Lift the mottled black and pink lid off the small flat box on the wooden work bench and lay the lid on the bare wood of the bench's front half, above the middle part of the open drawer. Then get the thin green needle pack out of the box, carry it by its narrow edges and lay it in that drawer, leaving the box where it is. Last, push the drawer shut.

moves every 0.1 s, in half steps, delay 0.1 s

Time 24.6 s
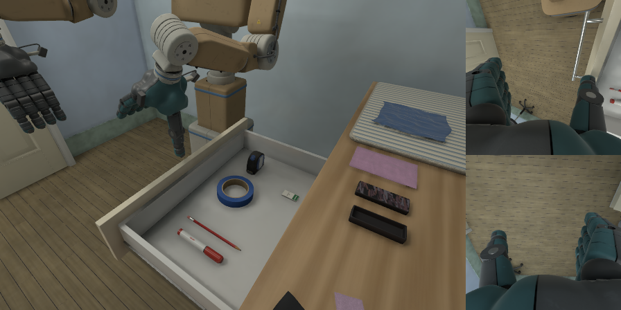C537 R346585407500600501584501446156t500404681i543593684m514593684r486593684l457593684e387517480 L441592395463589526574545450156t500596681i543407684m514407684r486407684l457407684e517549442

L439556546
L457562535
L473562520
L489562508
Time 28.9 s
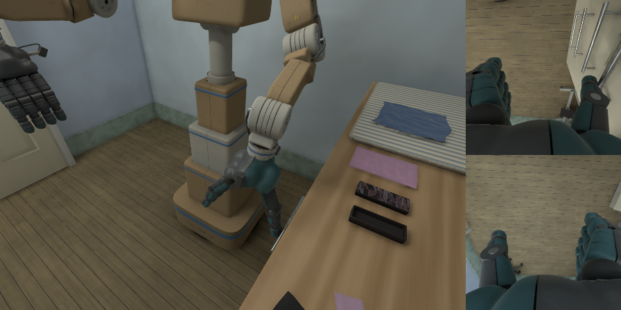C537 R346585407500600501584501446156t500404681i543593684m514593684r486593684l457593684e387517480 L510627350486599494582508443156t500598679i543407684m514407684r486407684l457407684e551542428

L521494488t500502499
L521494488
L520496490t500498501
L521496488t500498501
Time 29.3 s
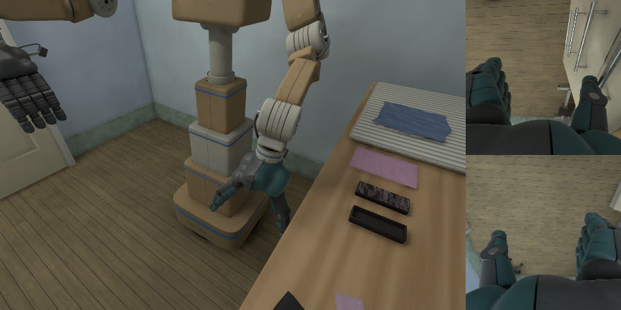C537 R346585407500600501584501446156t500404681i543593684m514593684r486593684l457593684e387517480 L514627347486599493582507443156t500597680i543407684m514407684r486407684l457407684e553540426

L524494487
L520494490
Lt500507497
Lt500510495
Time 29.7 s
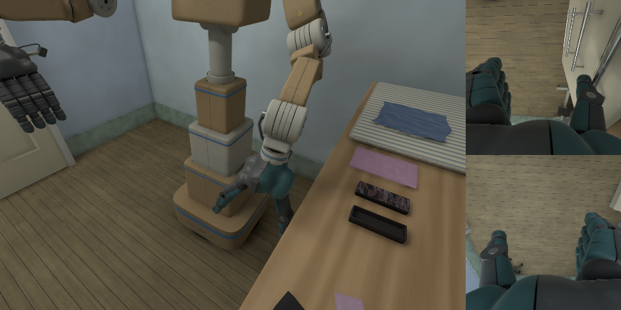C537 R346585407500600501584500446156t500404681i543593684m514593684r486593684l457593684e387517480 L516627345486599493582507443156t500588684i543407684m514407684r486407684l457407684e553539425

L511498496t500513494
R503496504 L507498499t500515493
L497498507t500517492
L481496517t500517492
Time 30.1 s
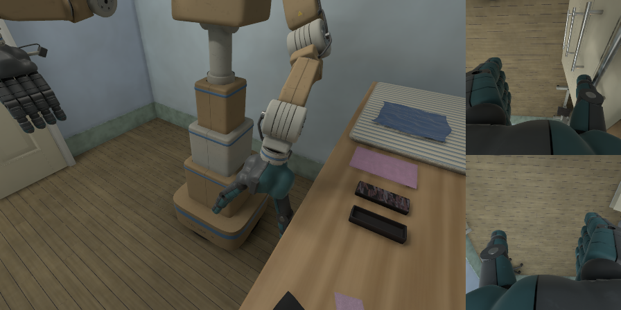C537 R346585407500600501584500446156t500404681i543593684m514593684r486593684l457593684e387517480 L516627345486599493582507443156t500590683i543407684m514407684r486407684l457407684e553539425

L455490534t500515492
L432484552
L418480561t500499500
R499496506 L416476562t500494503
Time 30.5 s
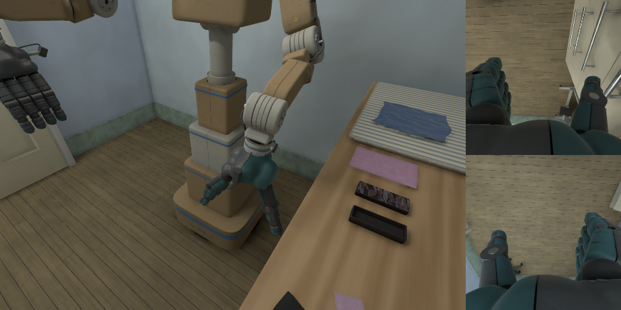C537 R346585407500600501584501446156t500404681i543593684m514593684r486593684l457593684e387517480 L503625355487599492582507443156t500605676i543407684m514407684r486407684l457407684e549545433

L418474557t500492504
L427476552
L443480542
L462486529
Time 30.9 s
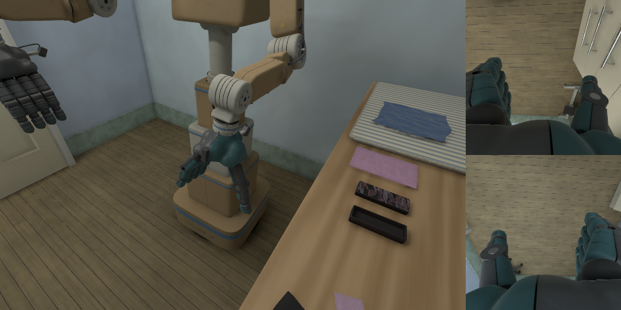C537 R346585407500600501584501446156t500404681i543593684m514593684r486593684l457593684e387517480 L487620365487599492582506443156t500598679i543407684m514407684r486407684l457407684e540550441

R502496505 L482492516502500501500
hold
L499496502
hold
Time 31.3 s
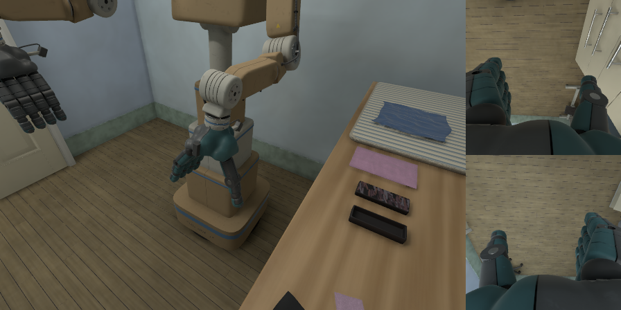C537 R346585407500600501584501446156t500404681i543593684m514593684r486593684l457593684e387517480 L484620367487599493582507443156t500597680i543407684m514407684r486407684l457407684e538550442

hold
hold
hold
L498496504
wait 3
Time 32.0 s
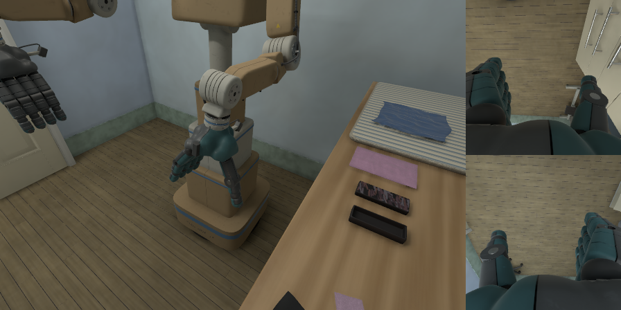C537 R346585407500600501584501446156t500404681i543593684m514593684r486593684l457593684e387517480 L484620367487599493582507443156t500597680i543407684m514407684r486407684l457407684e538550442

hold
hold
hold
hold
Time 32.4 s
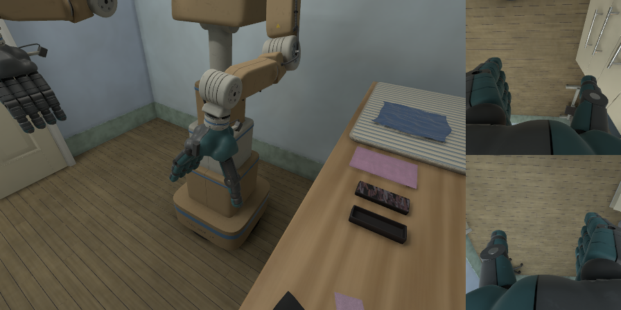C537 R346585407500600501584501446156t500404681i543593684m514593684r486593684l457593684e387517480 L484620367487599493582507443156t500597680i543407684m514407684r486407684l457407684e538550442

hold
hold
hold
hold
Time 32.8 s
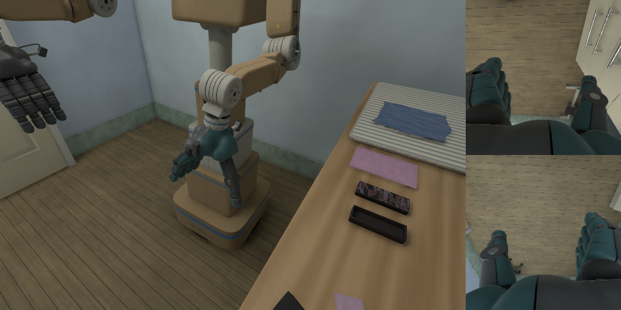C537 R346585407500600501584501446156t500404681i543593684m514593684r486593684l457593684e387517480 L484620367487599493582507443156t500597680i543407684m514407684r486407684l457407684e538550442

done
